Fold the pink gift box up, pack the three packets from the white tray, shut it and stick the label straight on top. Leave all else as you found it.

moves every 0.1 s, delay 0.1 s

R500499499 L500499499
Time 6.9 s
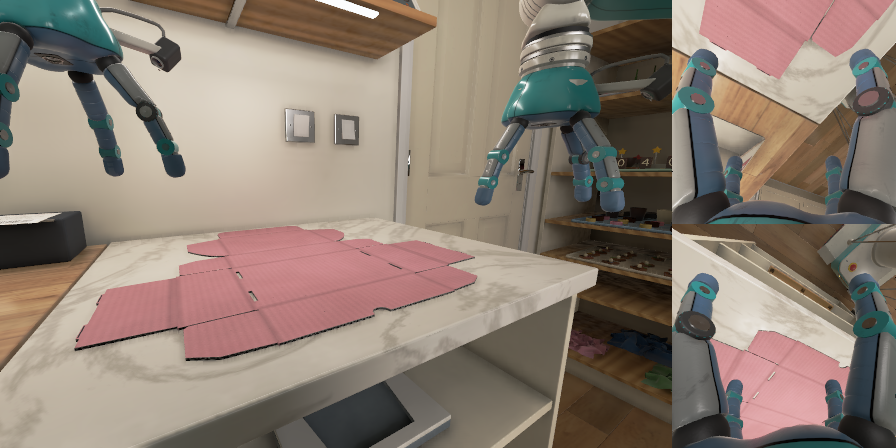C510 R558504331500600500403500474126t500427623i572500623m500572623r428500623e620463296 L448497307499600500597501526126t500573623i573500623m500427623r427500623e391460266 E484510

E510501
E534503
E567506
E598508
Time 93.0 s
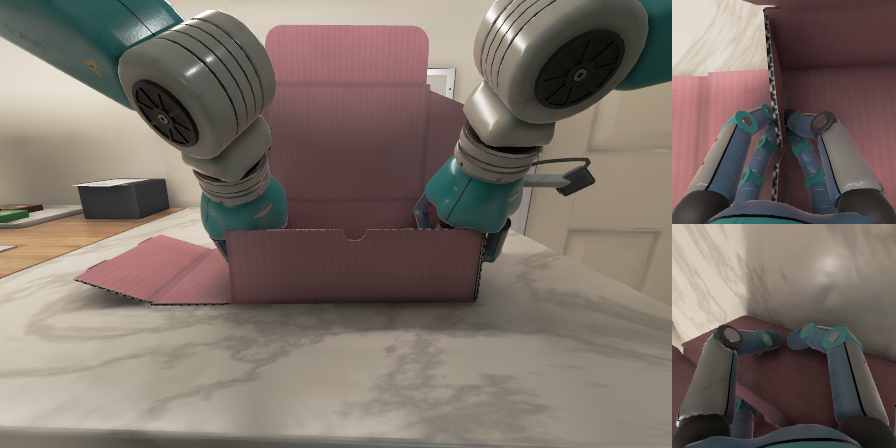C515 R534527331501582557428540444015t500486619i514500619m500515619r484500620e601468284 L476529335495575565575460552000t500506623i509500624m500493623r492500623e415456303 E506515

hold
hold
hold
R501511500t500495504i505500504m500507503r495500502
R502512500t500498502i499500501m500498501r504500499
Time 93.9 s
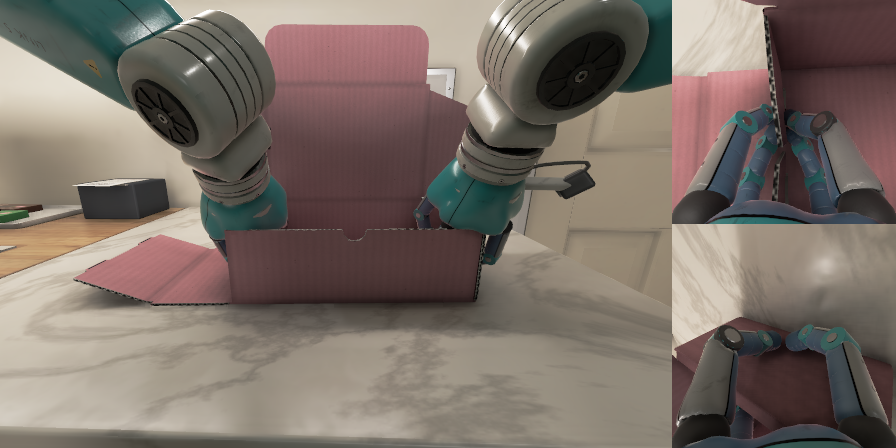C515 R534528331500583556428538442012t500489618i511500619m500515620r485500620e602468283 L476529335495575565575460552000t500506623i509500624m500493623r492500623e415456303 E506515

Rt500499501i497500499m500493497r509500496
Rt500498501i498500499m500495497r507500497
Rt500499500i497500498m500493496r509500496
Rt500506497i489500494m500485492r517500491
Rt500508495i486500491m500482489r520500488
Rt500508495i484500490m500481488r521500487
Ri485500491m500482489r520500488
Rt500506496
hold
hold
Rt500510494i481500487m500477485r524500484 Lt500487492i478501485m500520487r518501489
Rt500511493i479500485m500476483r526500482
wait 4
R500499502504501498500t500505497i489500494m500487493r514500493 L500502499
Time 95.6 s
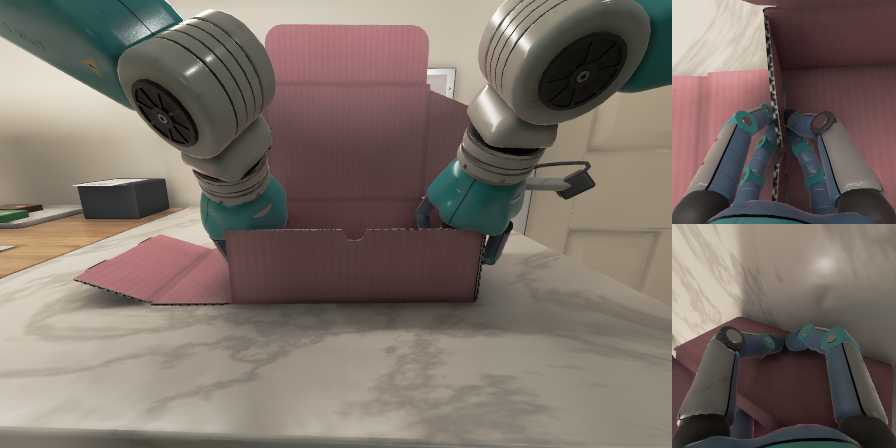C515 R534528331499583556428538442011t500490618i511500619m500514620r485500621e602468283 L476529335495575565575460552000t500507623i509500624m500493623r492500623e415456303 E506515

R498489505505500498500t500500499i499500500m500499500r501500500 L500503499
R498487508505501499500t500499500i501500500m500501500r498500500
R499491510502501499500t500499500i502500500m500502500
R499496513500501499500i500500499
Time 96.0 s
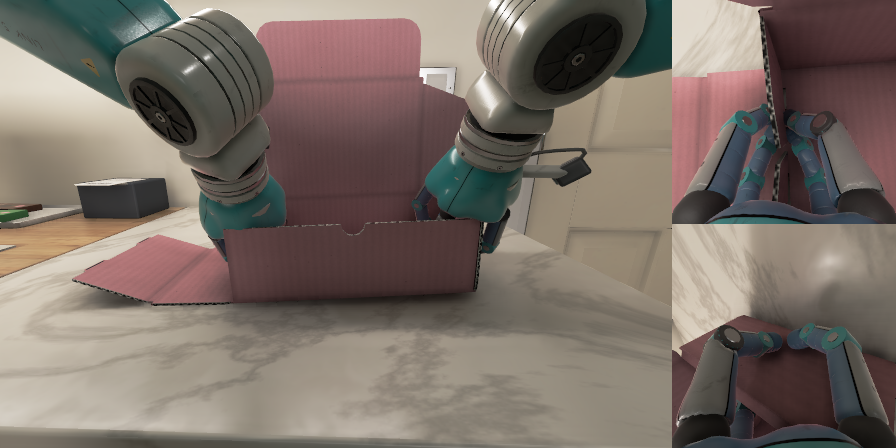C515 R534525333499582557429540441014t500488618i514500620m500516621r484500621e602467283 L476529335495576565575460553000t500506623i509500624m500493623r492500623e415456303 E506515

R499498515
R499500514499501500500
R499502512m500499499
R500505507499500500500
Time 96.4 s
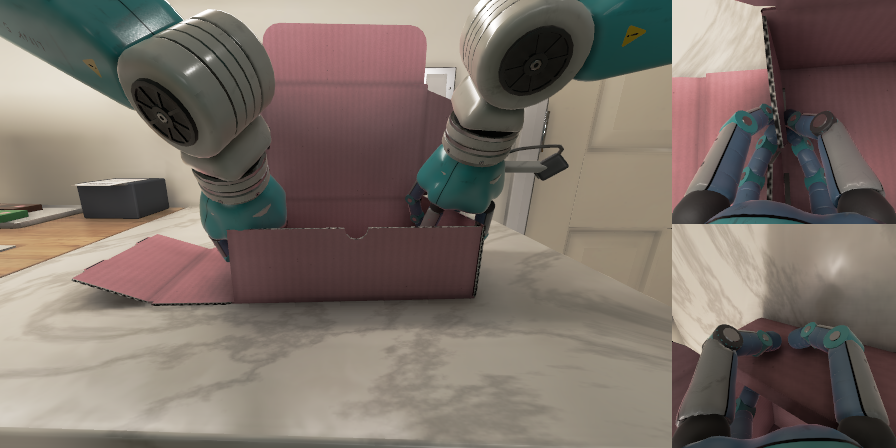C515 R533525339501583555429539442016t500487619i514500619m500517621r483500621e599467284 L476529335494576565575460553000t500506623i509500624m500493623r492500623e415456303 E506515

R500507502
R500509500t500501499i498500499
R500510499m500499500
R500512499
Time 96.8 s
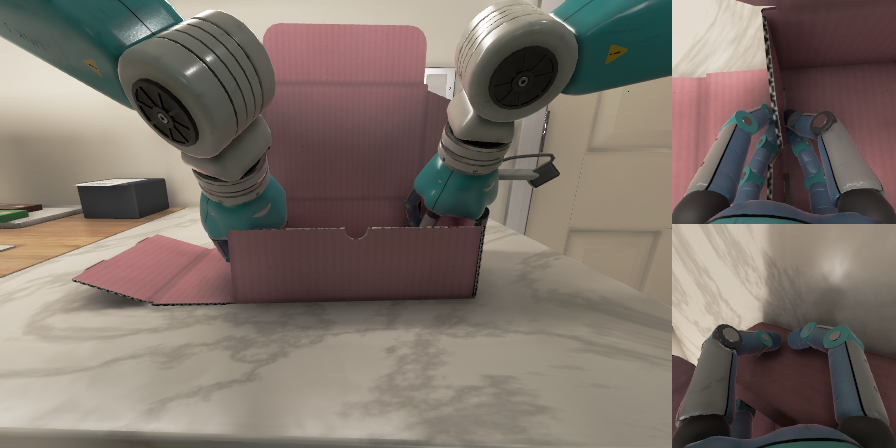C515 R533527340500584555429539441015t500487618i513500619m500516620r483500621e599469285 L476530335494576565575460553000t500506623i509500624m500493623r492500623e415456303 E506515

R499514499
R499513499
hold
hold
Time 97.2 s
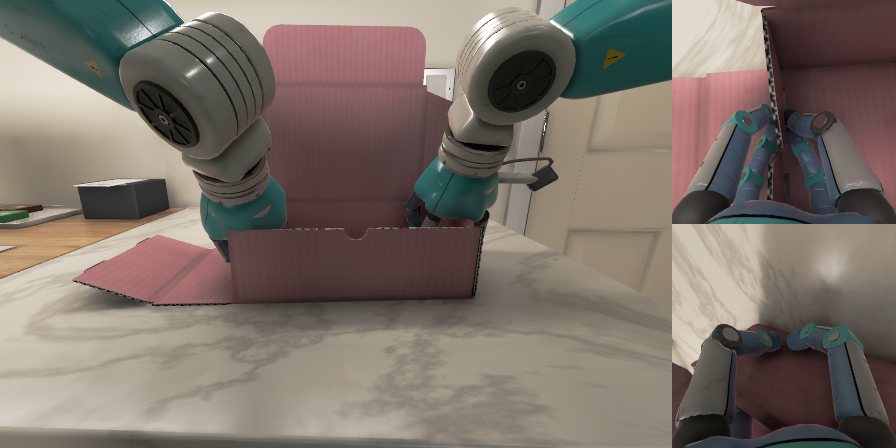C515 R534528340499585553429537440015t500488618i513500618m500516620r483500621e599470285 L476530335494576565575460553000t500506623i509500624m500493623r492500623e415456303 E506515

hold
R499512500
R499513500
R500514500i500500501
R500515500r501500500
R500515499
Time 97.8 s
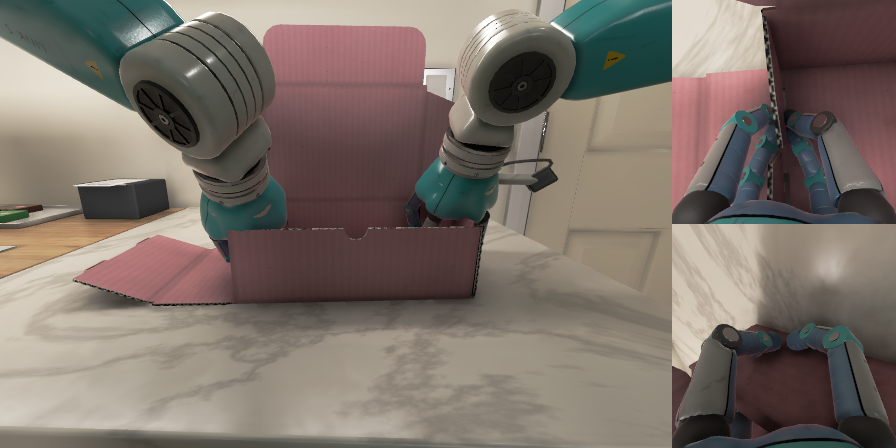C515 R534529340498585552429536439015t500488618i513500619m500516620r483500621e599470285 L476530335494576565575460553000t500506623i509500624m500493623r492500623e415456303 E506515

R500516499
Rm500500501
hold
Rr502500499
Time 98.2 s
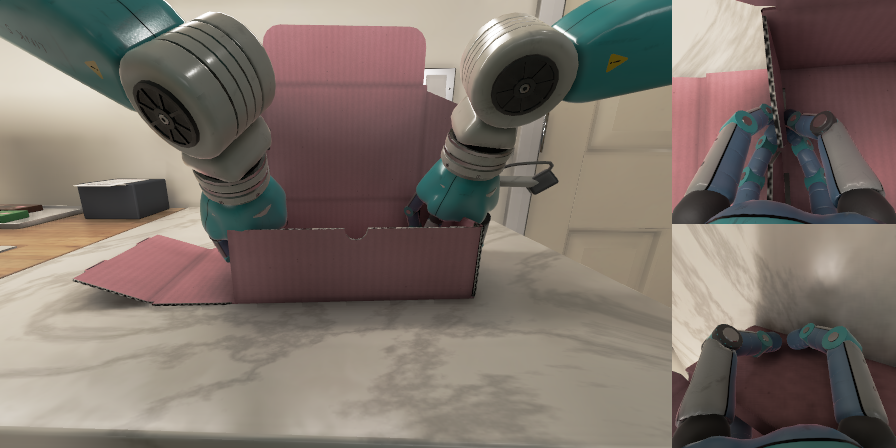C515 R534529340497586552430535438015t500488618i513500619m500517621r482500621e600470284 L476530335494576565575460553000t500506623i509500624m500493623r492500623e415456303 E506515

Rm500499499r503500499
hold
Rm500498499
R499511500503503498500t500495501i505500500m500502499r499500499
R499500501501502498500t500490503i509500502m500507501r495500500
R499489502498501498500t500489504i510500503m500510502r493500501
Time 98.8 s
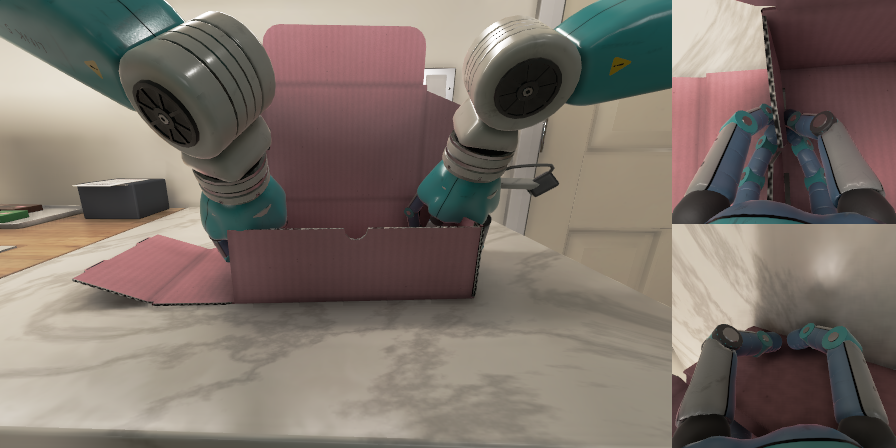C515 R534530340497585552430535438017t500487618i514500619m500518620r482500621e600471284 L476530335494576565575460553000t500506623i509500624m500493623r492500623e415456303 E506515

R499483500493500499500t500491504i509500503m500510503r492500502e496486501 Li477501485m501520487r518501489
R501485496487500502500m500507502r494500502
R502488494485500504500t500497501i504500501r497500501 Li478501485m501520487r518501489
R502490493484499506500
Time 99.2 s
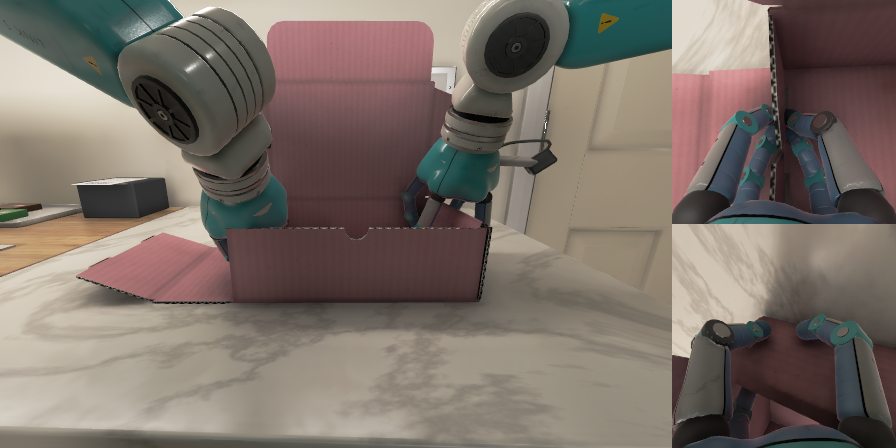C515 R534524339494593537430523433042t500475623i525500623m500530624r473500623e599466284 L477529335495576565575460552000t500507623i508500624m500493623r492500623e415456303 E506515

R500491493484499507500t500499500m500499500
R499492494485498508500m500498500
R498492495485497509500m500497499 Li479501486m501520487r518501489
R499492495486497510500m500497499 Li479501486r518501489
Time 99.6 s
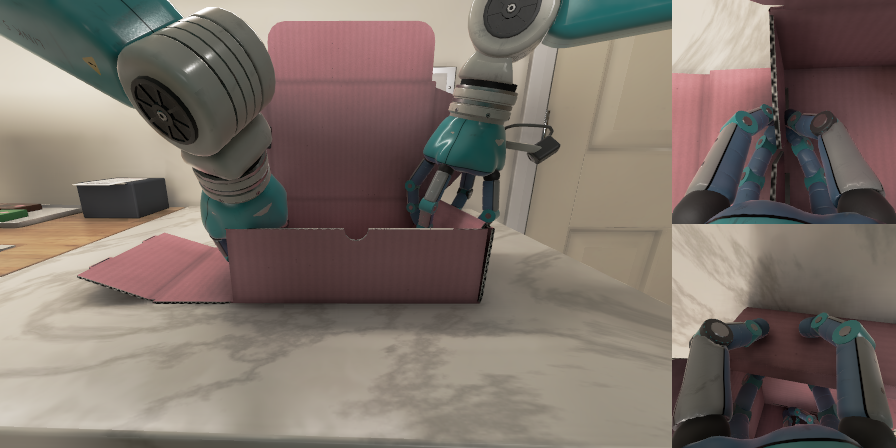C515 R533521336482597514431498428044t500474623i526500623m500531624r473500623e599468284 L477529335495576565575460552000t500507623i508500624m500493623r492500623e415456303 E506515

R499492495489498512500m500496499 Li479501486r518501489
R500492495493499514500 Li479501486r518501489
R501491496496499516500t500504499i496500499m500496499r504500499 Li479501486r518501489
R502491496498500517500t500508498i490500497m500492498r509500498 Li479501486r518501489
